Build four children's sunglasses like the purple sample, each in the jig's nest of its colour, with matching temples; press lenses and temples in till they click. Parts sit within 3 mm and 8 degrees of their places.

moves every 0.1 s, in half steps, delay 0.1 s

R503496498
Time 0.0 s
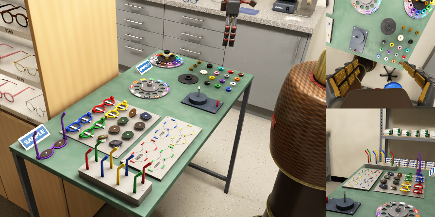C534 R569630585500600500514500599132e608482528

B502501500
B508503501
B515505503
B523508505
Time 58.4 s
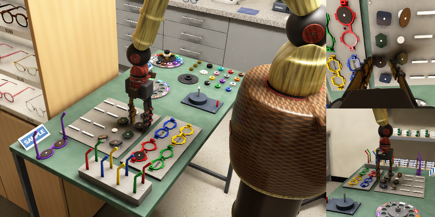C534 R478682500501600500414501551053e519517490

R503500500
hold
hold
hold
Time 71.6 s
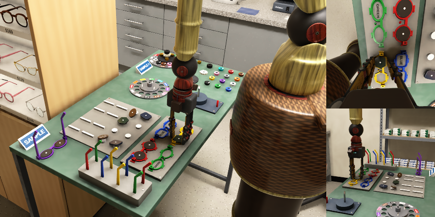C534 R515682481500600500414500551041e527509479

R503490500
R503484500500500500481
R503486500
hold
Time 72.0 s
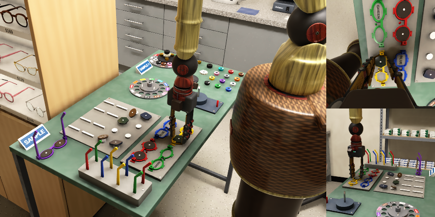C534 R515680481500600500414500551041e527507479

hold
hold
hold
hold
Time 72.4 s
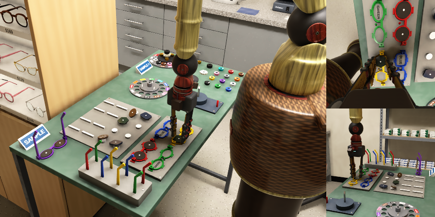C534 R515680481500600500414500551024e527508479

hold
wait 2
R501506502
R501514502
R503522500
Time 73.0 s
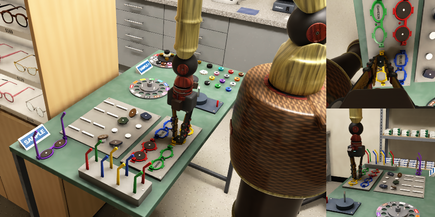C534 R515681481500600500414500551022e526509479

R503528500
R503530500
R503528500e493530501
R503516500e497516500
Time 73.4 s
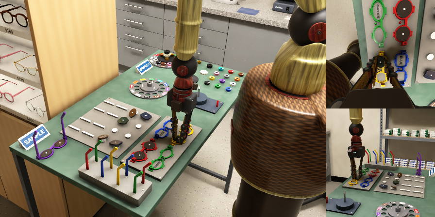C534 R515682481500600500414500551022e526509479

R503504500
R503502500
hold
hold
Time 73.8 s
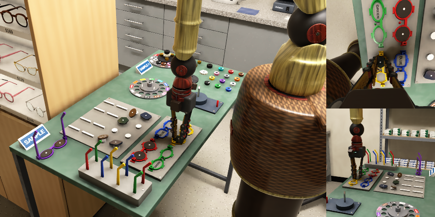C534 R514682481501600500414501551022e527509479

R504490499501490502500
R503480500500480500500
R493470511500470500500
R481468525500464500523
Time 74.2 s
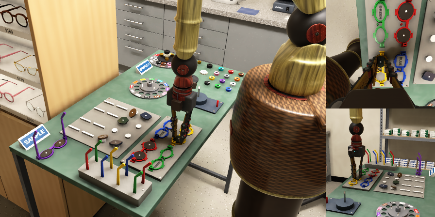C534 R514679481501600500410501543022e528506479

R471476538500462500500e509490524
R463486547500460500500e501500530
R460494550500460500500e494508531
R457496549500460500500e488510530
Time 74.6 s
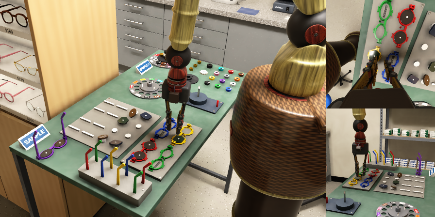C534 R508675488501600500401501516022e529504485

R460498547500462500500e487514528
R460498547501462502500e487514528
R460496547501460502500e488514527
R460496550501460502500e487514528
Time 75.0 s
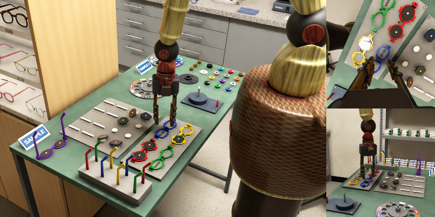C534 R499676498501600500401501488045e527506491

R460496550500462500500e487514528
R459498548500462500500e486516527
R460500547500460500500e487520526
R461498544501460502500
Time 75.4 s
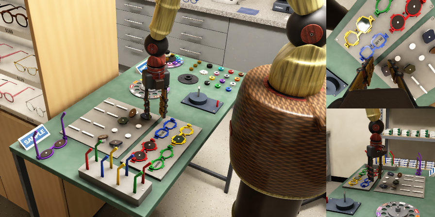C534 R490676508501600500408501461045e525509497

R469500538501462502500
R477502529501464502500
R485502517501470502500
R493502508500480500500
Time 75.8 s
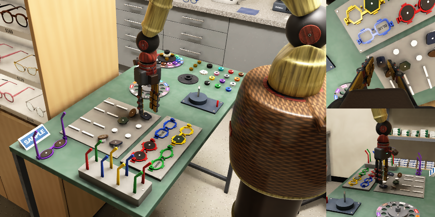C534 R484676516500600500422500437045e524512500

R500500503500490500500
hold
R502498499
hold
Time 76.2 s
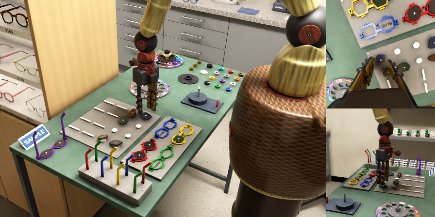C534 R483677517501600500426500432045e524512501

R502500499
R502510499
R502520499
R503522498
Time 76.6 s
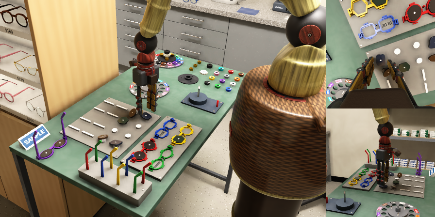C534 R483678516501600500426500432045e522514501

R503516500501500502483
R503508500
R503504500
R502500499
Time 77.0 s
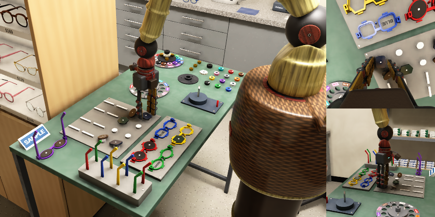C534 R483682516500600500426500432044e521517501

hold
hold
hold
R502496499500500500495
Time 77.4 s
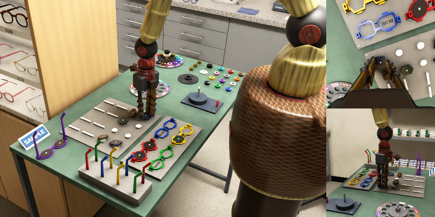C534 R483682516500600500426500432033e521517501

hold
hold
R503498500
hold
hold
R503498498
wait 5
R502492499500510500500
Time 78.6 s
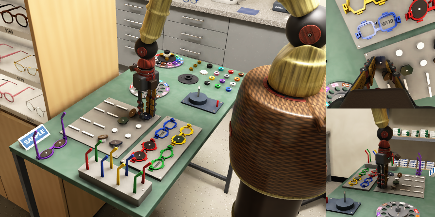C534 R483682516500600500426500432033e521517501

R502484499500520500500
R506476498502530499500
R512472496502536499500
R520476489502538499500
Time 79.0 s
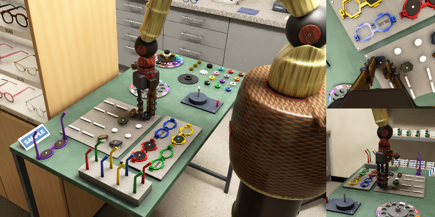C534 R484680516501600501417501445033e523514500

R530486484500538497500
R536492481500538497500
R536496481500540497500
R536496481500540497500
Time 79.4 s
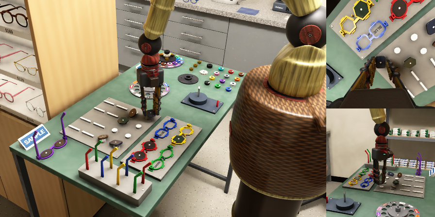C534 R490677513503600501405503470033e525511498

R535496483500538497500
R536498481500538497500
R536498481500538497500
R538498483500538497500
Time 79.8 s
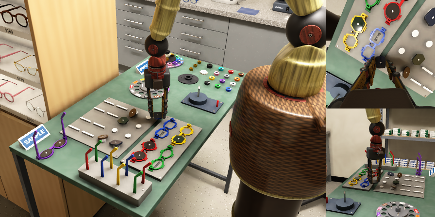C534 R497677509504600500400504498033e527509497

R536498484500538497500
R535498483499540496500
R535500483499540496500
R529504485499538498500
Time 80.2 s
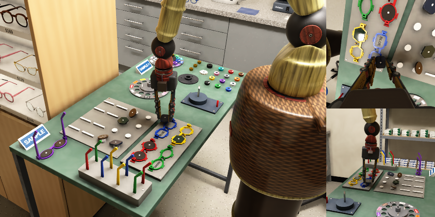C534 R504677506507600499404507526033e528509496

R523506490499536498500
R512504496499530498500
R504504499499520498500
R503502500500510500500
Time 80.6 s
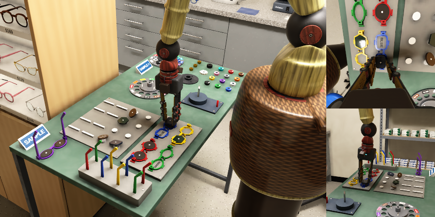C534 R507679504507600497413508548033e528510497

hold
hold
R502496499
hold
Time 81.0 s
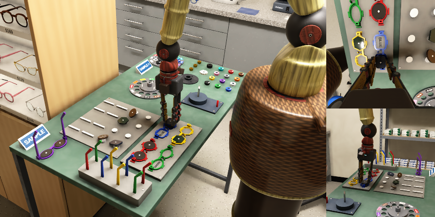C534 R507679504507600496414508550033e528510497

hold
hold
R500496500
hold
hold
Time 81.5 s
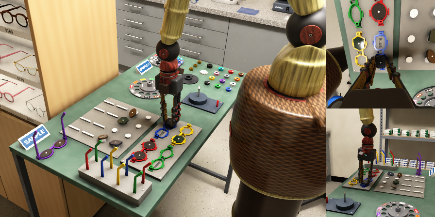C534 R507679504507600497414508550033e528510497

hold
R503504500
R504512499
R504514499
R502508499
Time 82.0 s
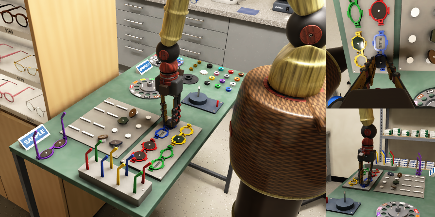C534 R507682504508600496414508550033e527511497

R498502501
R498500501501500502500
R500500500503500508500
R502502499507500512510
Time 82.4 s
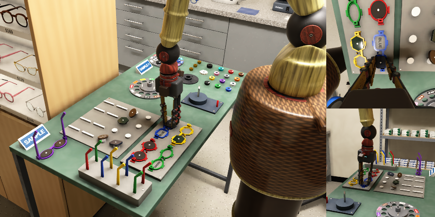C534 R507682504505600498414506550033e527512497

R502500499506500511506
hold
hold
hold
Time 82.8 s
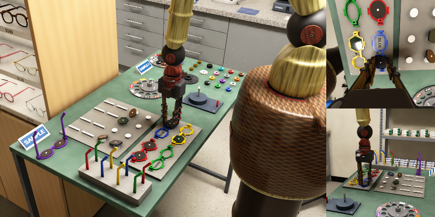C534 R507682504501600500414501550036e528511496

hold
hold
R504490499
R504484499500500503500
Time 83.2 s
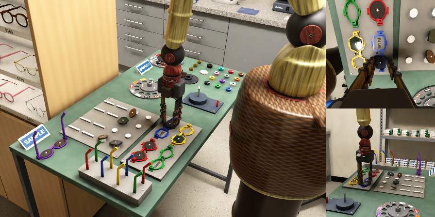C534 R507682504501600500414501550039e528511496

R502486499500500503481
hold
hold
hold
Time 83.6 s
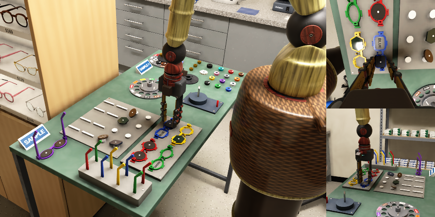C534 R507680503500600500414500550038e529509496

R503496500
hold
hold
hold
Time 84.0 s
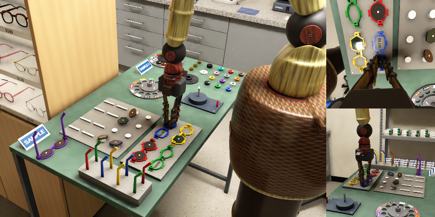C534 R507680503500600500414500550020e529509496

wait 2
R500506500
R503514500500502500500
R503522500
R503526500
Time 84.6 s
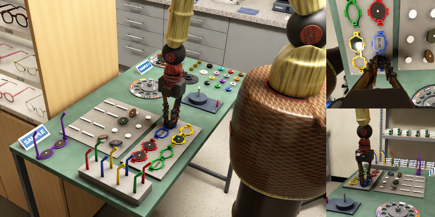C534 R507682503500600500414500551020e528511496

R503530500
R503528500
R503516500
R503504500
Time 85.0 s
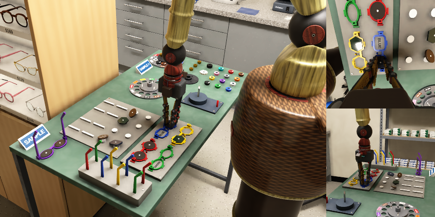C534 R507682504500600500414500551020e528511496

R503500500
hold
hold
R500484500
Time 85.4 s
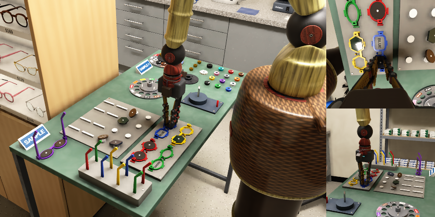C534 R507682503501600500414501551020e528511496

R496470501
R468464502
R441470503500500500527
R415482506
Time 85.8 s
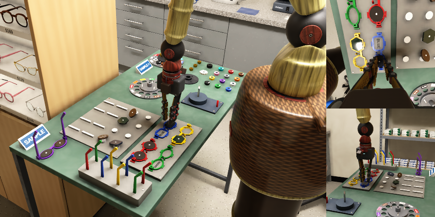C534 R503677504500600500414500551020e530507494

R407492508
R402496509
R402496509
R405498506
